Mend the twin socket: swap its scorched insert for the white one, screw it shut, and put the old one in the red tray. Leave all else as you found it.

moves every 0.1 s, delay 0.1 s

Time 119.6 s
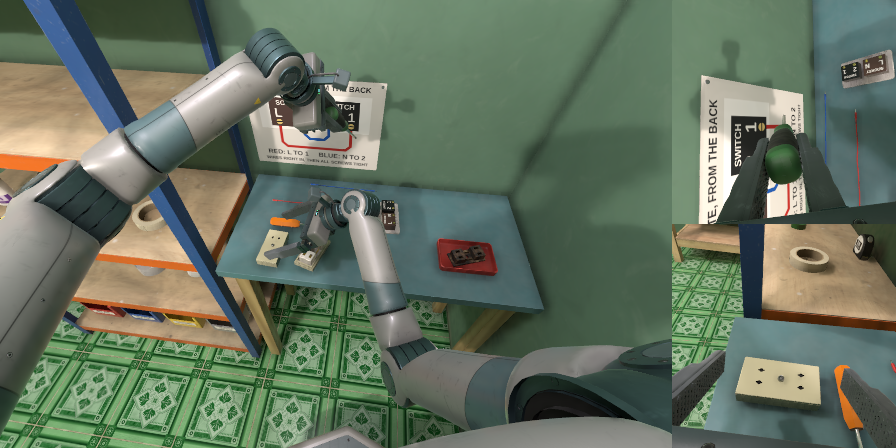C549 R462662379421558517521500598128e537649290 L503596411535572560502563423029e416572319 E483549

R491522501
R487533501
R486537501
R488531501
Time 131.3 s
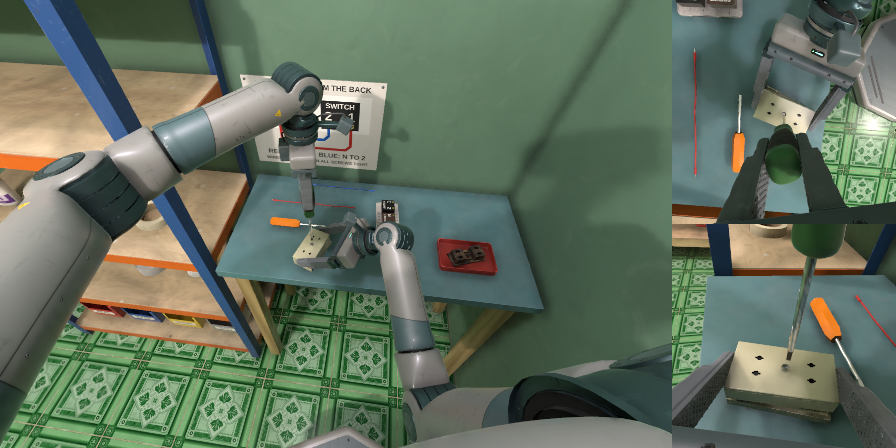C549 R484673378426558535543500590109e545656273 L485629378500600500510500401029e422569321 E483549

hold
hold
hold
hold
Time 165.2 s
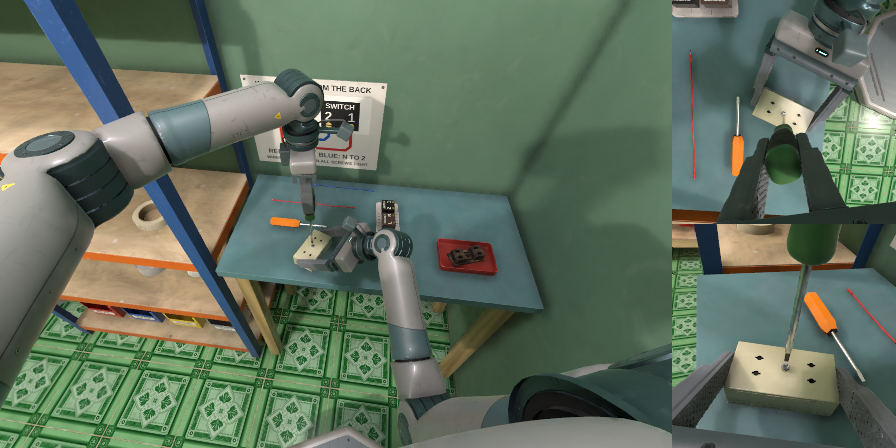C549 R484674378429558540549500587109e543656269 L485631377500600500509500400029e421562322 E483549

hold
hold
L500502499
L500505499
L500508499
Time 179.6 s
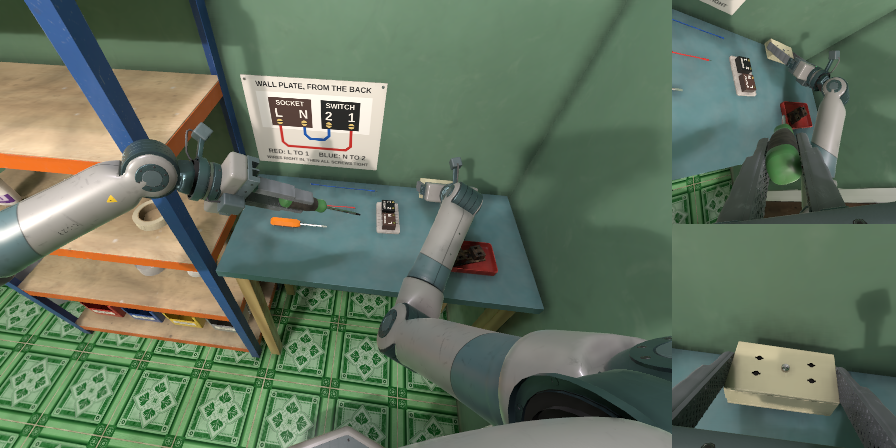C549 R583666432511558581599501486109e536643303 L487609358578556528561422485029e369585287 E483549

R500498499 L501499499
R501497499 L502500499
hold
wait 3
R500511499
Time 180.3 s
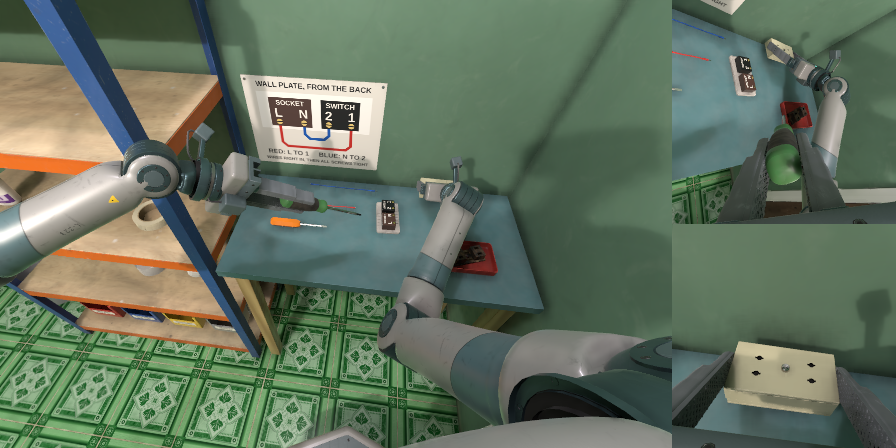C549 R583666432511558581599501486109e536643303 L487610358578556528561422485029e369585287 E483549

R500522499
R500526499
R500520499
R500511499
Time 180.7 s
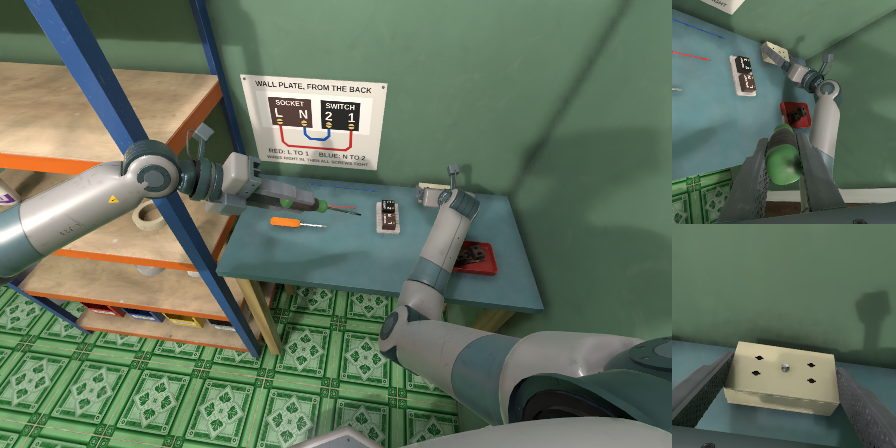C549 R583673432511558581599501486109e537644302 L487610358578556528561422485029e369585287 E483549

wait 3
R500500499
hold
R500501499
hold
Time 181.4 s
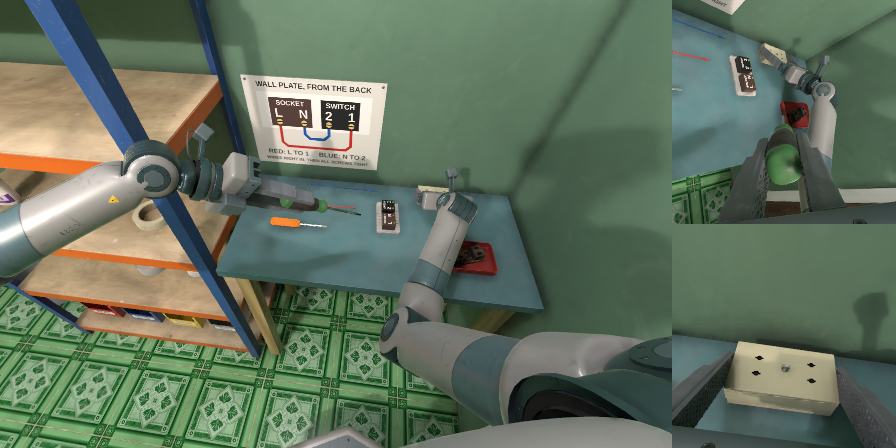C549 R583674432511558581599500486109e537644302 L487609358578556528561422485029e369585287 E483549

hold
R500501499500500500519
hold
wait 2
R500496498
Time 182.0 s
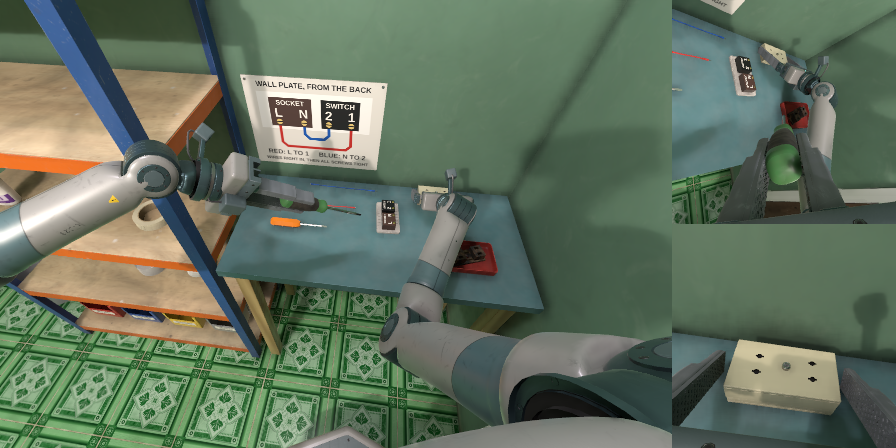C549 R583675432512558581599500486128e537644301 L487610358578556528561422485029e369585287 E483549

R499483493
R498468487501499501500e495501496
R492454479502496501500e496504491
R485449473503491501500
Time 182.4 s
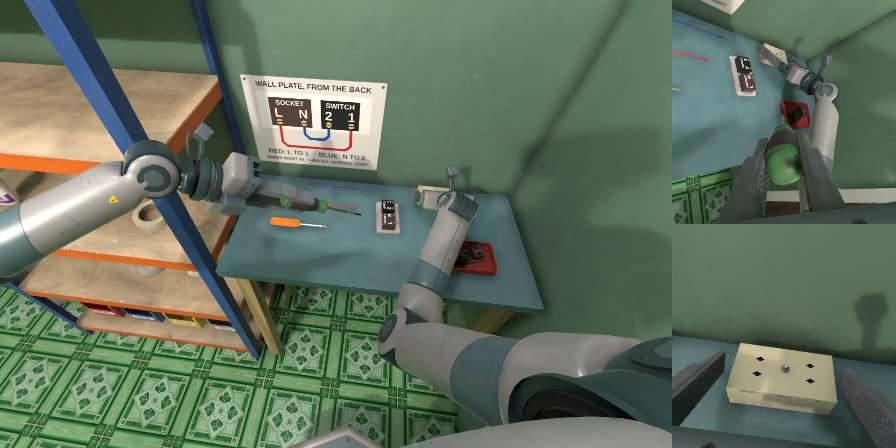C549 R582669429511557581599500486128e536645300 L487610358578556528561422485029e369585287 E483549

R477454472504485500500
R471463473505481500500
R467471474507478501500
R466475475507477501500e524513478 L501499499
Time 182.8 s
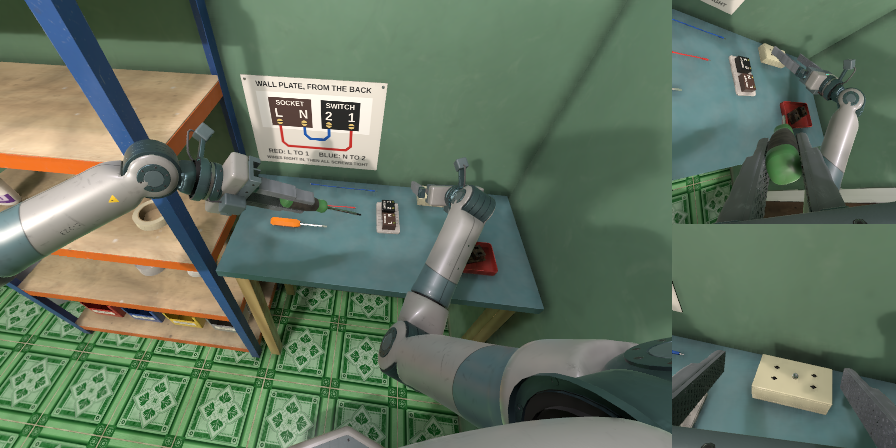C549 R575654421497554584600501503128e538648293 L487609358578556528561422485029e369585287 E483549

R466477474507476501500e527512479
R466477474507476501500e528510482
R465477473507476501500e526509485
R466476473507476502500e525507488
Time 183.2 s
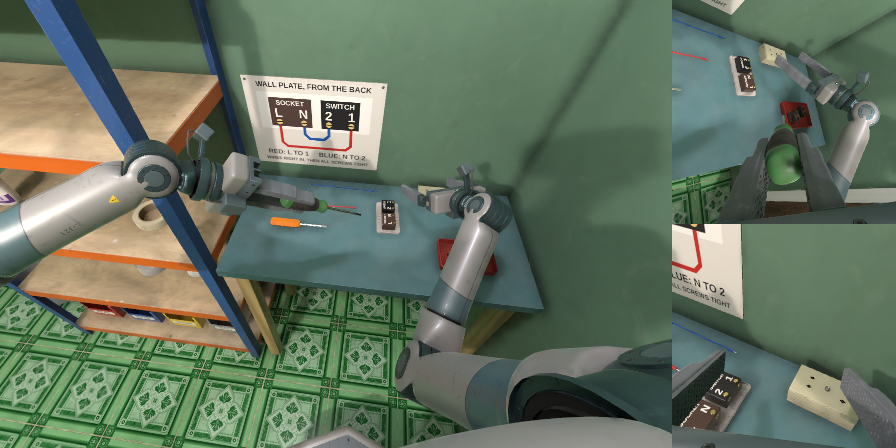C549 R563647412475547585596500529128e547652286 L487610358578556528561422485029e369585287 E483549

R465476473507476502500e524505490
R466476472507476502500e524504493
R466477471508476501500
R467477471508476501500
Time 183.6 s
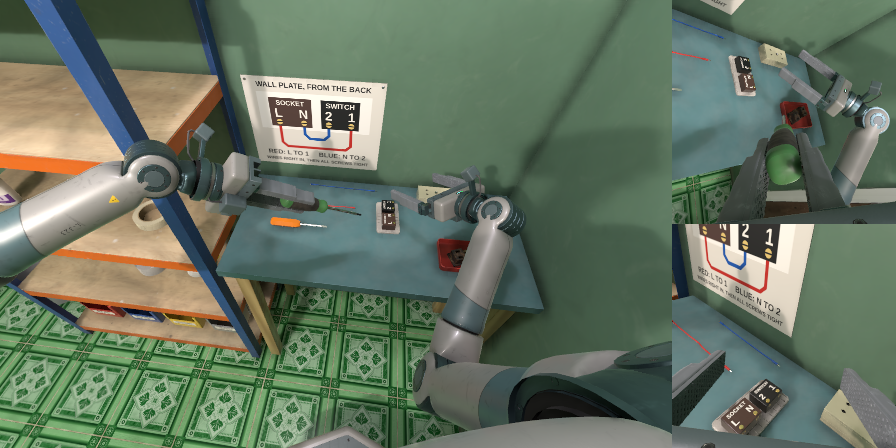C549 R552639404452540578585499553128e554654283 L487610358578556528561422485029e369585287 E483549

R467476471507476501500
R467476471507477501500
R467477470507477501500
R468477470507477501500
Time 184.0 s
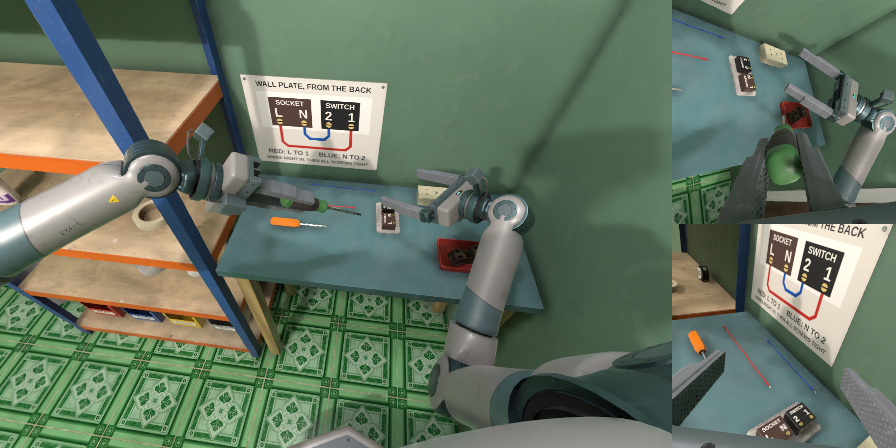C549 R541631394433534566568494573128e560654283 L487609358578556528561422485029e369585287 E483549

R468477469507476501500
R469476469507476502500
R469477469507477502500
R469477469507477501500
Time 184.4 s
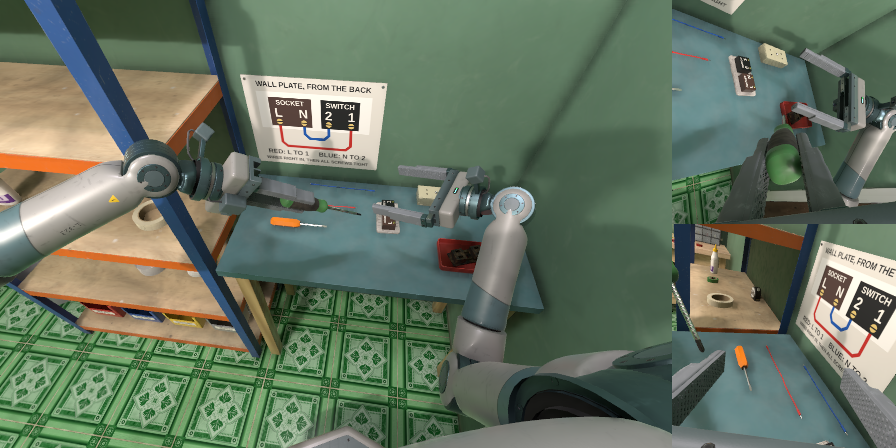C549 R530624384417528548546488588128e565653286 L487609358578556528561422485029e369585287 E483549

R469477469507477501500
R470477468507477501500e518492515
R471477468507477501500e524491515
R471478468507477501500e531489516
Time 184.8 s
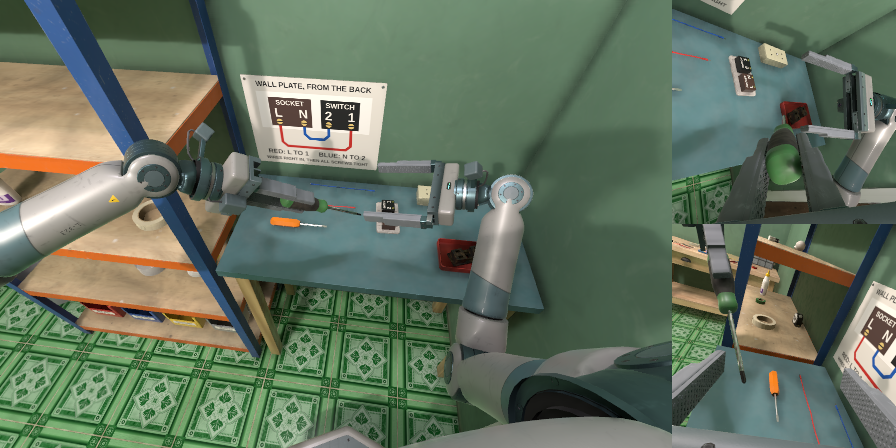C549 R519617374407524526522481596128e570651290 L487609358578556528561422485029e369585287 E483549

R472478468506477501500e522489519
R473479469506478501500e519488521
R476481472506480501500e517488520
R480485477505484501500e512489517
